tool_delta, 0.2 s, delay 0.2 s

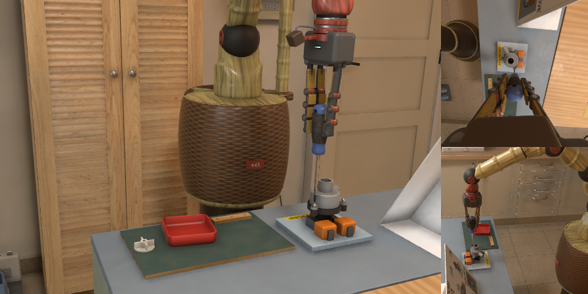R 205 197 939, -2 100 -1, 50 0 -87, 30. Base. Camera 445, 0 26 97, 100 -2 0

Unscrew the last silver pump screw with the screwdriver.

R498503500502500609491 B500500500
